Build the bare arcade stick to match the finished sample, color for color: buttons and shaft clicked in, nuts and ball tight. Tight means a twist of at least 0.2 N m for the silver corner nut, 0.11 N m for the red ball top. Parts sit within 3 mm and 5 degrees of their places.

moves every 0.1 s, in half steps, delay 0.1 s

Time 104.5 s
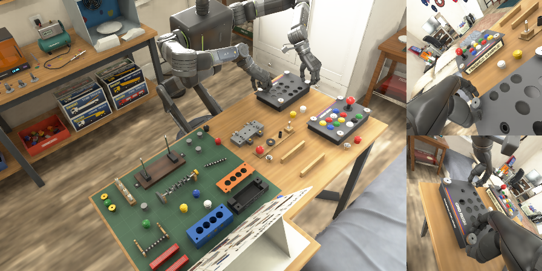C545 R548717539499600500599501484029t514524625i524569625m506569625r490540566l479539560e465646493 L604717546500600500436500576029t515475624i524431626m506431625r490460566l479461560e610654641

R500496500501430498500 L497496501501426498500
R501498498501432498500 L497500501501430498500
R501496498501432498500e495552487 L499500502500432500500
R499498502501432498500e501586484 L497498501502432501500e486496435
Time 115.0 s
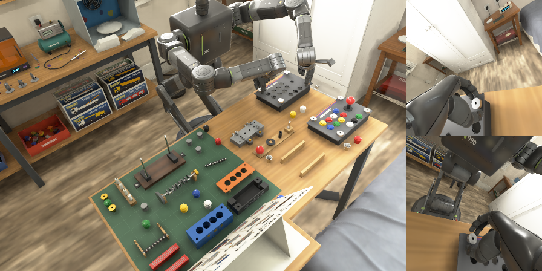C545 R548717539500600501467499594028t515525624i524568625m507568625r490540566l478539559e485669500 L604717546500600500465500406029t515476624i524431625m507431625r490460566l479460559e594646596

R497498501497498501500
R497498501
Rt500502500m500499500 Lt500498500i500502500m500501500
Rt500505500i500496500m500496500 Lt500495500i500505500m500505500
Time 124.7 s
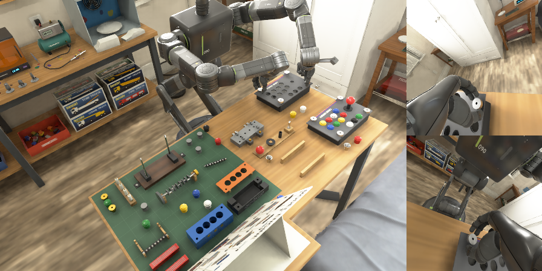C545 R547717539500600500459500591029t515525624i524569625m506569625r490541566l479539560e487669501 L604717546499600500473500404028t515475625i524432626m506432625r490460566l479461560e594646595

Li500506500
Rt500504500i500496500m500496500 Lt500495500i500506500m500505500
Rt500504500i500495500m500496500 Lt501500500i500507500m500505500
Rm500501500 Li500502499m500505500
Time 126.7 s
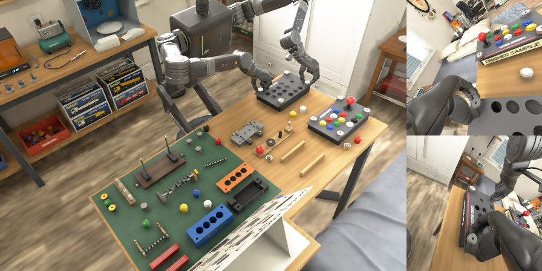C545 R548717539499600501597501523017t516530624i524563625m506563624r490542556l478541551e460651491 L604717546501600500411500546016t514469625i524438626m506438625r490459556l478459551e605641627

R498496499498586499500t501515496 L497498501501582503500
R500496500498592499500t500513496i499493498m500495498 L498498503499590502500
R501496498498586499500t501514496i498492498m500494498 L498498503499584502500e504516551
R499496497498578499500 L499498502499576502500
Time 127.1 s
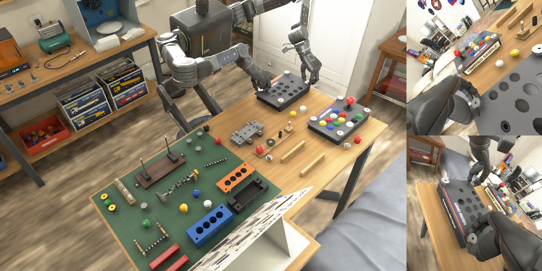C545 R548717539499600501593501464017t515530624i524563625m506563624r490543556l478542551e466655492 L604717546501600501452500588016t514469624i524437626m506437625r490457555l478458550e608644640

R499496497500572500500i499494498 L497498501500570500500
R498498499500570500500t501516495 L498498499499568502500t502484495m500509496e509538516
R498498499499570502500 L498496499499568502500e512562508
R498498499499570502500 L497496501499568502500e513576499
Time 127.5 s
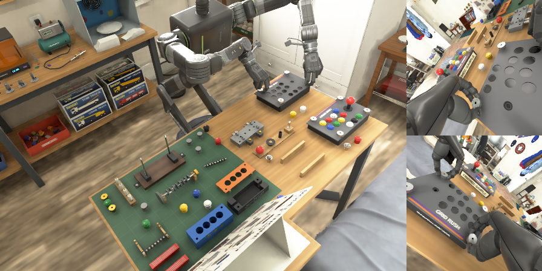C545 R548717539501600501565500424017t515530624i524562625m506562625r490543556l478542551e479655497 L604717546501600500500500600016t514469625i524438626m506437625r490457555l478458550e608648645

R498498499499576502500e560482543 L497496501500576500500e512574486
R497498498500588500500e564450555 L497498501500586500500e506568466
R497496498499598502500e563440564 L497498501500598500500
R497496498502604501500 L497498501500604500500
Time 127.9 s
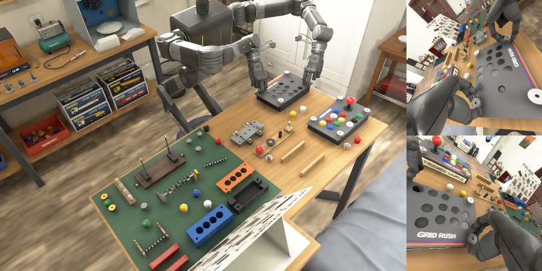C545 R548717539501600501514500401017t515530624i524562625m506563625r490543556l478542551e491652505 L605717546500600500553500585016t514469625i524438626m506437625r490457555l478458550e610663643

R497496498502604501500e544532532 L497498501500604500500
R497498498502580501500 L497496501500580500500
R496498499499554502500 L496496502500554500500
R496496499499542502500 L496496502501540498500t503483494
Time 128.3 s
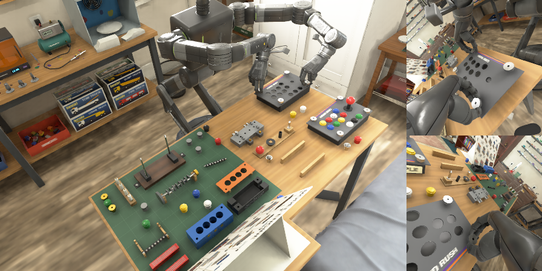C545 R548717539501600500454501411017t514530624i524561624m506563625r490543556l478542551e500653513 L605717546500600499593501538016t514469625i524438626m506438625r490457555l478458550e609667627

R496498499502538501500e512480518 L496496502501538498500
R495498504503536502500e514422541 L496496502501538498500
R494496501502532501500e514380565 L496496502500532500500e491498474
R496496499501522498500e507414551 L496496502500518500500
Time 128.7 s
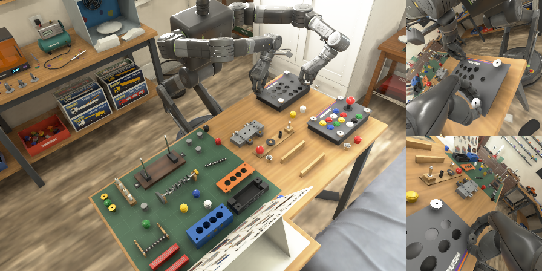C545 R548717539500600500433500426017t515530624i524562625m506563625r490543556l478542551e503648517 L604717546500600500599500512017t514470624i524438626m506438625r490457555l478458550e608667619

R497496498501510498500
Rt503516495 L497496501
L497496501501500498500
Rt503514496i499496499m500495498 Lt503484496i499509498m500506498
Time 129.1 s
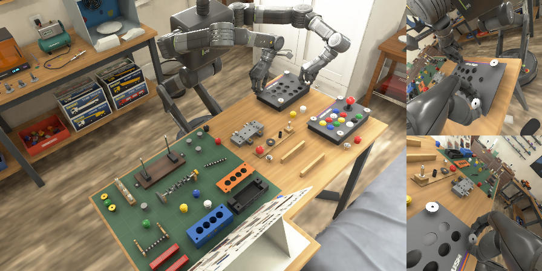C545 R548717539501600500428500431017t515530624i524561624m506563625r490543556l478542551e504637524 L604717546499600500600501507017t514470624i524439625m506438625r490457555l478458550e607667617

Rt501506499i500498500m500498500 Lt501493498i499504499m500503499
Rt499500500i500501500m500501500e502512494 Lt500501500i500499500m500499500
R497498501t500499500m500501500 L497498501t500501500
Rt500499500i500502500m500502500 Lt500501500i500498500m500498500
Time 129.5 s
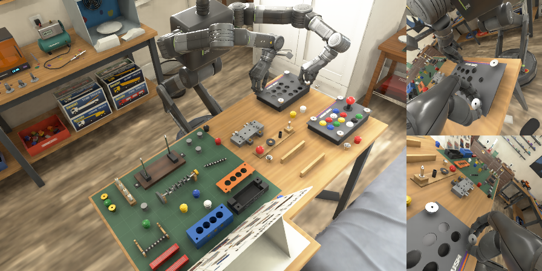C545 R548717539501600499428500431020t514528624i524562625m506563625r490543556l478542551e504638523 L604717546500600500600500506020t514472625i524438626m505437625r490457555l478458550e607667617

Rt500499500i500503500m500503500 Lt500501500i500498500m500498500
Rt500498500i500503500m500503500 L499498502t500504500i500495500m500495500
Lt501504500i500495500r500501502l500501501
Ri500502500m500502500r500499502l500499501 Lt501502500r500502506l501502505
Rt501499500i500502500r500499504l500499504 Lt501500500m501499500r500501504l501503505
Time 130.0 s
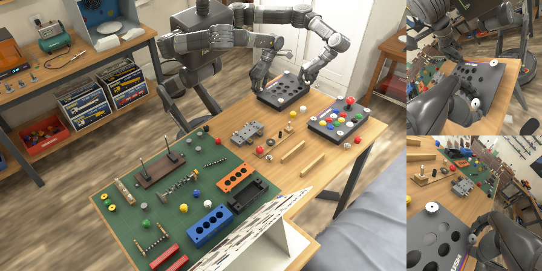C545 R548717539501600500428500431025t514526624i524566625m506567625r490543556l478542551e504639523 L604717546500600500600500507028t514476625i524433626m505432625r490457556l478458551e607667617

Rl500499503 Lt501499500r500501506l501501506
Ri500502501m500501500r500499506l501499505 Lr500501505
R497498501500496500500r500500504 L497498501500498500500r500501505
R496498499500464500500r500501503l500500503e491526474 L497498501500464500500r500500502l500500502
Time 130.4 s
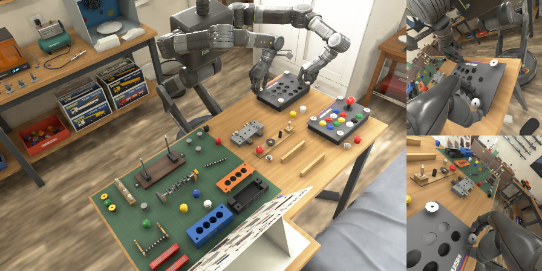C545 R548717539501600500428500431028t515525624i524568625m506568625r490541561l478540555e504639523 L605717546500600500600500507029t515476625i524431626m506432625r490459563l479461558e607667617

R496498499500422500500r500500502l500500502e479550449 L497498501498422499500r500500501
R497498501501396498500e466554439 L496496502498396499500
R499498502501388498500 L496496502500388500500
R497498501498394499500r500499501l501500501 L497494501500390500500
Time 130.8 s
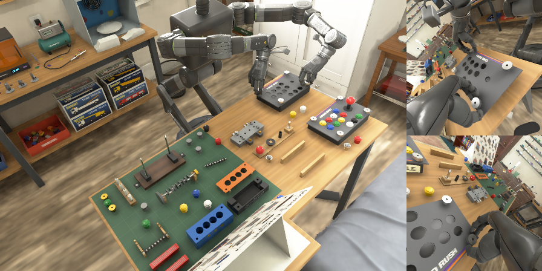C545 R548717539500600501465501406029t515525624i524569626m506569625r490541564l478540558e500646515 L605717546501600500588499548029t515475625i524431626m506432625r490460566l478461559e610666629

R497498501498400499500 L496496499497398501500e500470575
R497498501500408500500r500499501l501499501 L496496499497406501500
R498496499500416500500r500500501 L496496499497414501500
R498498499501420498500 L496496499497418501500
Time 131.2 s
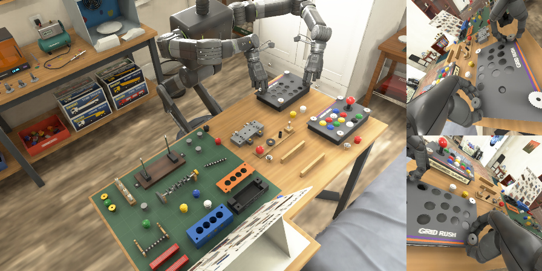C545 R548717539500600500535501406029t515525624i524569626m506569625r490540566l479539560e489644506 L605717546501600501534499594029t515475625i524431626m506432625r490460566l479461559e610661645

R497498498501422498500 L496496499500422500500e497472508
R496498499500422500500 L497498501500422500500
R497498501500422500500 L497498501500422500500e499478480
R497498501501420498500e434506473 L498496499500418500500
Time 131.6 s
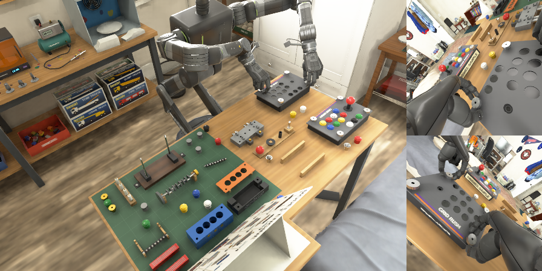C545 R548717539499600500579501439029t515525624i524569626m506569625r490540566l479539560e476644498 L604717546500600501479499598029t515475625i524431626m506432625r490460566l479461559e610657647

R498498499503412499500 L498496499500410500500
R497496498502410501500 L497496498498408499500
R497500498500420500500 L497498501501418498500
R500498500501428498500 L498498499501426498500
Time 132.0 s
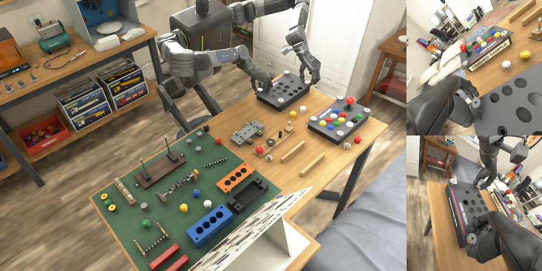C545 R547717539498600500600502495029t515525624i524569626m506569625r490540566l479539560e464645493 L604717546500600500427500568029t515475625i524431626m506432625r490460566l479461559e609654638

R500498500501432498500 L497498501502430501500e489488430
R500496500501432498500 L497498501502432501500
R499496502501430498500e500572486 L497496501500430500500
R499498502501430498500e507602486 L497500501501430498500
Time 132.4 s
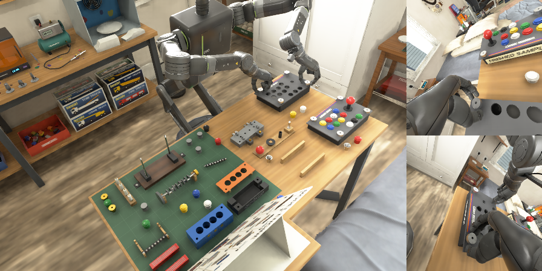C545 R548717539499600499590501543029t515525624i524569626m506569625r490540566l479539560e460648492 L604717546500600500403500525029t515475625i524431626m506432625r490460566l479461559e608652625

R497500501500422500500e521606495 L498498499502424501500
R498500499500408500500 L497498501502408501500e472492423
R497498501500394500500 L498500503502396501500e459468414
R499498502500390500500 L499498502501392498500e450456416
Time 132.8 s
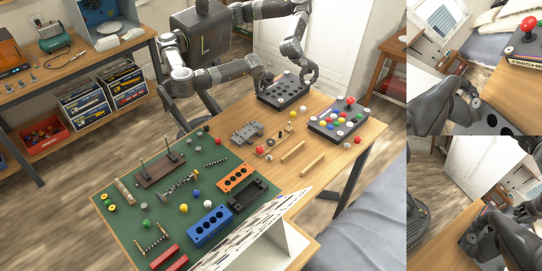C545 R548717539499600500554501584029t515525624i524569626m506569625r490540566l479539560e465666491 L604717546499600500405499469029t515475625i524431626m506432625r490460566l479461559e604652612

R498498503500386500500 L500494500501386498500e453470430
R498500503500386500500e596498548 L499496502500388500500e461490440
R501496503498410499500 L499496502500412500500
R501496503497452501500 L499496502500454500500
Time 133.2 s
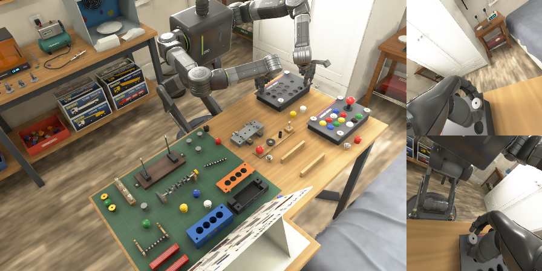C545 R547717539500600501479499598029t515525624i524569626m506569625r490540566l479539560e482670498 L604717546499600500454500411029t515475625i524432626m506432625r490460566l479461559e595646597

R498498499
hold
hold
hold
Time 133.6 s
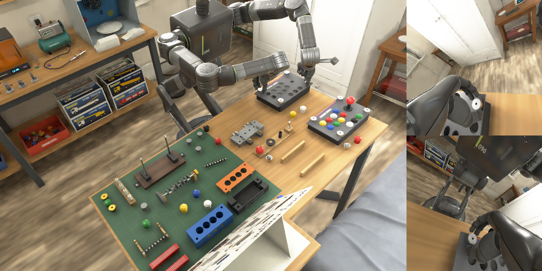C545 R548717539500600500459500591029t515525624i524569626m506569625r490540566l479539560e487669501 L604717546499600500473500404029t515475625i524432626m506432625r490460566l479461559e594647595

hold
hold
L500498500
hold
hold
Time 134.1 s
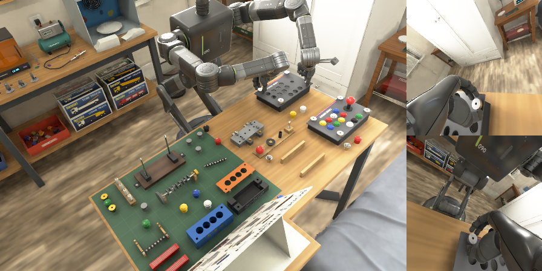C545 R548717539500600499459500591029t515525624i524569626m506569625r490540566l479539560e487669501 L605717546499600500473500404029t515475625i524432626m506432625r490460566l479461559e594647595

L497498501
hold
Rt500503500i500496500m500498500 Lt500496500i500504500m500502500
Rt500505500i500494500m500495500 Lt500494500i500506500m500505500
Ri500494500 Lt500494500i500507500
Rt500504500i500494500m500495500 Lt500500499i500507499m500505500
Rt500504500i500499499m500500501 Lt500500499m500505500
